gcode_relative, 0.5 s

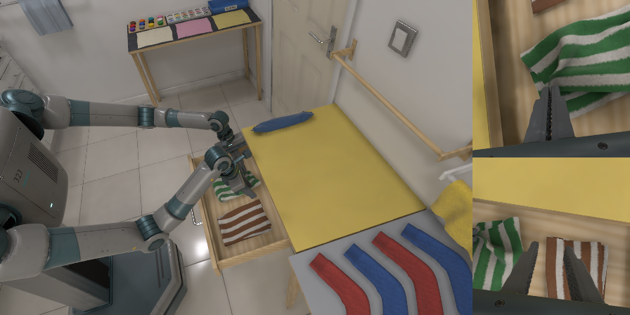R 719 -47 757, 38 -1 -93, -1 -100 0, 40. L 735 117 688, 22 -34 -91, -97 1 -23, 3. Base. Camera 582 -583 1641, 12 63 -77, 95 -29 -9

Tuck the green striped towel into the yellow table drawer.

T2 G91 G1 X2.9 Y3.4 Z-12.2 A1.1 B0.9 C0.6 S5.3
